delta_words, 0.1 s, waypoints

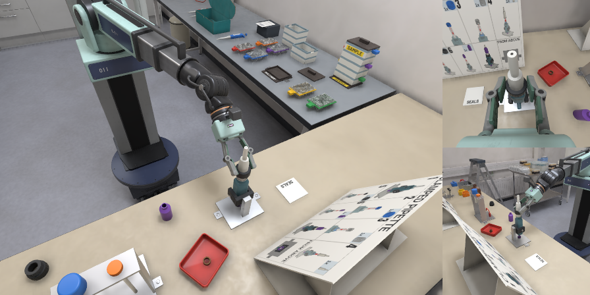R 68 490 400, 37 55 -75, -90 2 -43, 41. Base. Camera 681, 2 72 69, 100 -3 0

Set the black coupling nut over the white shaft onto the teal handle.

R down 3 away 1 tipaway 1 close 10 B500500500
